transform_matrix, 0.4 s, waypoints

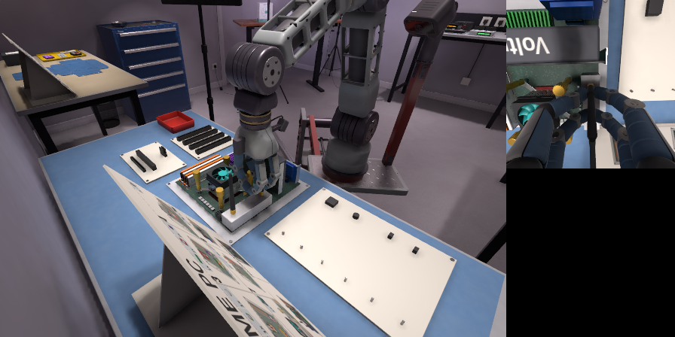R 722 -307 78, 1 1 -100, 65 76 1, 6, tips 18 -10 146, 18 12 147, -18 5 145, -18 -5 145. Base. Camera 1157 -263 439, -81 -9 -59, -11 99 -1
matrix: -0.761 0.648 0.008 0.722 0.649 0.761 0.007 -0.307 -0.002 0.010 -1.000 0.078; gripper: 0.006; thumb: 0.018 -0.010 0.146; index: 0.018 0.012 0.147; middle: -0.018 0.005 0.145; ring: -0.018 -0.005 0.145
base: 0.000 0.000 0.000

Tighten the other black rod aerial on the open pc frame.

matrix: -0.755 0.655 0.008 0.722 0.655 0.755 0.007 -0.308 -0.002 0.010 -1.000 0.085; thumb: 0.018 -0.011 0.146; index: 0.018 0.013 0.147; middle: -0.018 0.006 0.145; ring: -0.018 -0.006 0.145
